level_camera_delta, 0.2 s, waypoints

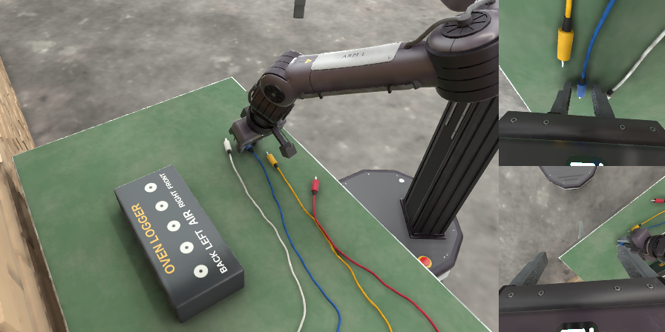R 103 394 844, 0 100 0, -4 0 -100, 110. L -5 668 682, -24 90 36, -84 0 -55, 31. Camera 683, 0 74 68, 100 0 0

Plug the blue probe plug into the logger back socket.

R500500500 L500501501500500500469
